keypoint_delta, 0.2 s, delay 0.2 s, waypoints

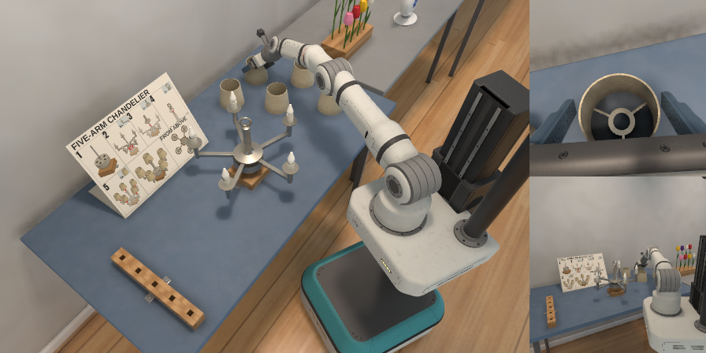R -66 1087 1438, -48 73 49, 72 0 70, 102. Base. Camera 1157, -2 79 61, 100 2 0

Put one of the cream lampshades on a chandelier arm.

R500501500516499517485499484 B500500500
